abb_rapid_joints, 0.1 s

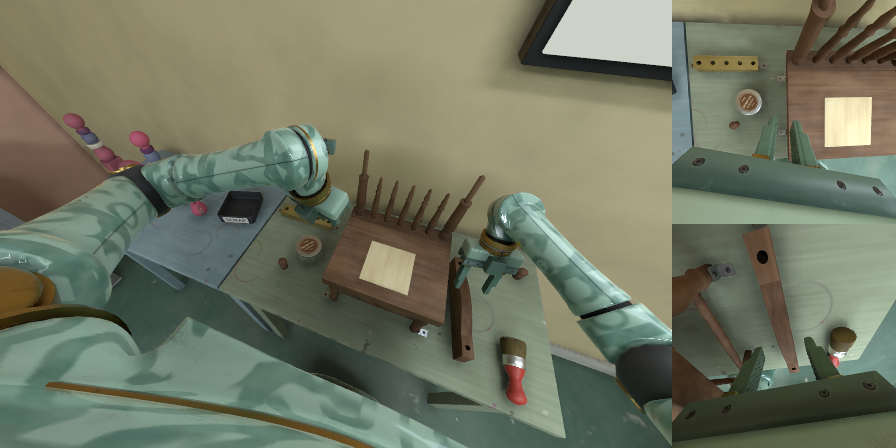R joints 55 25 -54 74 115 -142 -94, 469 -211 111, -34 -4 -94, 12 -99 0, 56. L joints 65 43 -61 131 101 -124 -75, 424 153 270, 33 -9 -94, -24 -97 0, 19. Torso joints 338. Base. Head 21 52. Camera 136 27 648, 58 22 -79, 36 -93 0
T_ROB_R: MoveAbsJ [54.9,24.9,-53.5,73.6,115.3,-141.6,-94.4], vmax, fine, tool0;
T_ROB_R: g_MoveTo 55.8;
T_ROB_L: MoveAbsJ [64.9,43.1,-61.2,131.0,100.8,-123.9,-75.5], vmax, fine, tool0;
T_ROB_L: g_MoveTo 18.8;
Set_torso [338.4];
Set_base [0.0,0.0,0.0];
Set_head [21.0,51.8];

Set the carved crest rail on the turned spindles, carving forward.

T_ROB_R: MoveAbsJ [53.8,24.4,-52.8,73.0,113.2,-140.6,-95.8], vmax, fine, tool0;
Set_base [0.0,0.1,0.0];
